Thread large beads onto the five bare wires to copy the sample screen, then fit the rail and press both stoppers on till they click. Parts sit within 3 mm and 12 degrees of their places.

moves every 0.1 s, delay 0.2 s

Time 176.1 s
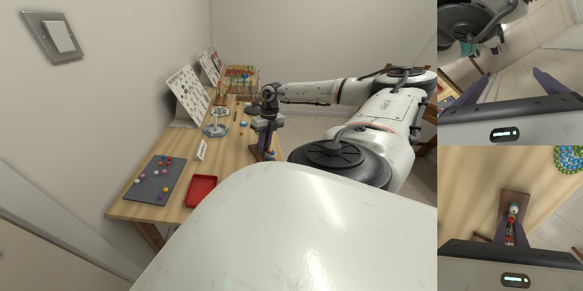C540 R546615373504599489595500532016e589529325 L432552180500600500450500414128e442503108 E440539

hold
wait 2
R500492500
R500481500
R500468500
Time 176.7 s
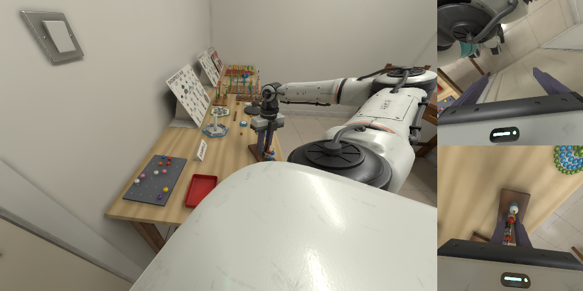C540 R546615373504599489595500532023e589529325 L432552180500600500450500414128e442503108 E440539

R500457500
R499452499
R493455499e498502503
R478471497500498500500
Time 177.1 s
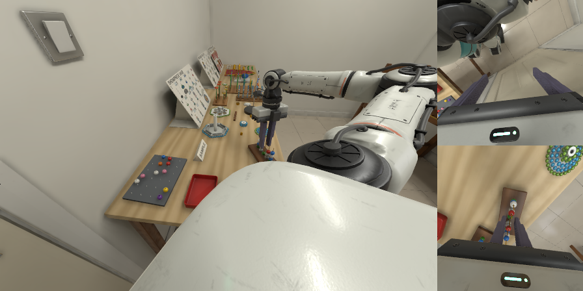C540 R546602374504599489595500532023e590527323 L432552180500600500450500414128e442503108 E440539

R463489495501496501500
R454501494501496501500
R450507493501496501500
R449510493501495501500
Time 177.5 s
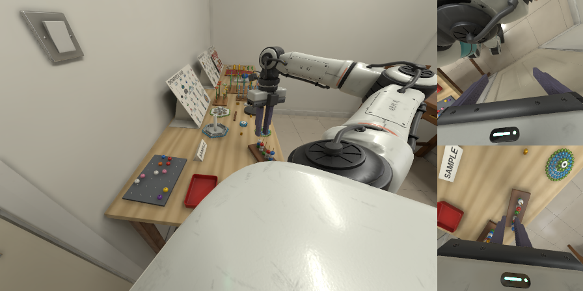C540 R536588372504599490594500535023e587528326 L432552180500600500450500414128e442503108 E440539

R449510493501495501500
R449510493501496501500
R449510493502496501500
R449510493502496501500
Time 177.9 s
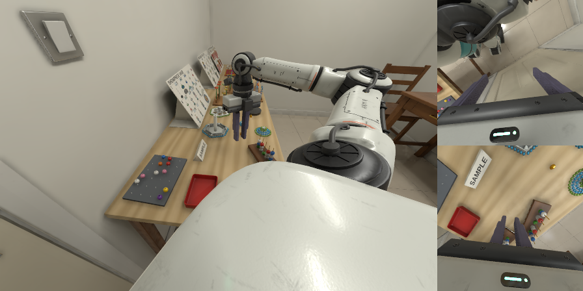C540 R514592369503600492591500542023e576533337 L432552180500600500450500414128e442503108 E440539

R448510493501496502500
R449510493501495502500
R449510493502495501500
R449510493502496501500
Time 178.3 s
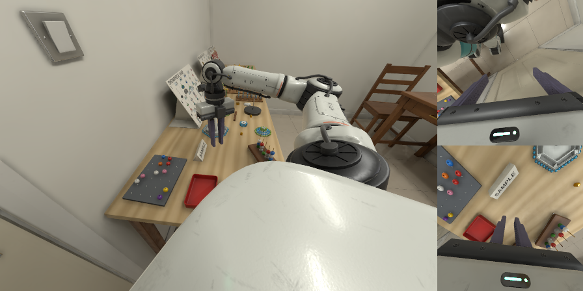C540 R491597366503600494588500547023e560540347 L432552180500600500450500414128e442503108 E440539

R449510493502496502500e455509508
R449509493502495502500e455507505
R450509493502495502500e456511501
R451512493502495501500e456509498
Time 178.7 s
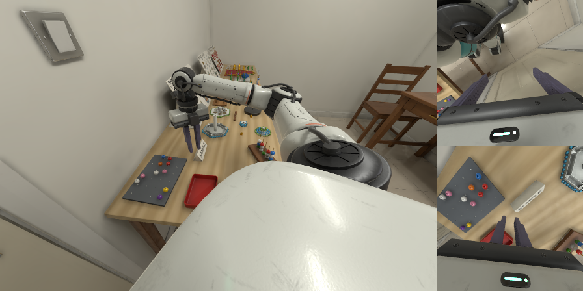C540 R468601363502600497585500553023e539547352 L432552180500600500450500414128e442503108 E440539

R455515494502496501500e460507496
R468518496502497502500
R483519498
R493514500
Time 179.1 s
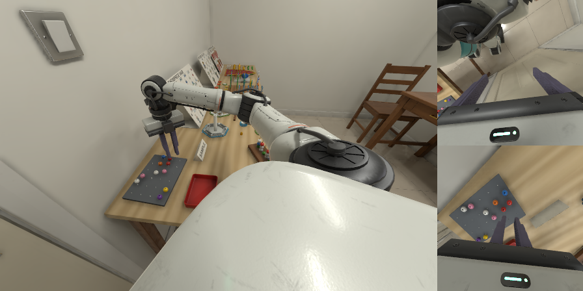C540 R446606360501600499581500559023e519550352 L432552180500600500450500414128e442503108 E440539

R498508500
hold
hold
hold
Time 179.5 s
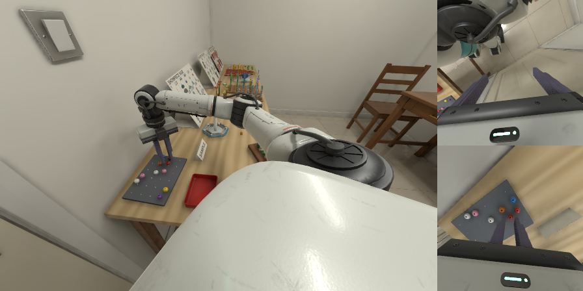C540 R441612359500600500580500560023e516553351 L432552180500600500450500414128e442503108 E440539

hold
hold
R500501500500498500500
R500503501500496500500
R499505501500495500500
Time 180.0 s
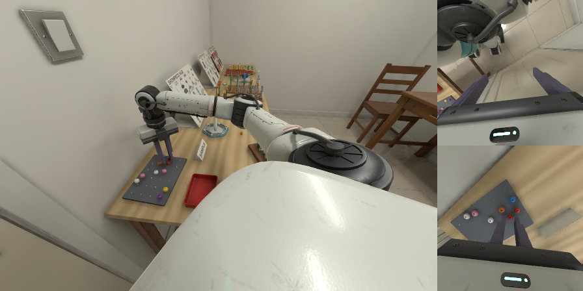C540 R441612359499600500580500560023e516553351 L432552180500600500450500414128e442503108 E440539

R499506500500494500500
R500507500500495500500
R500508500
R500509500
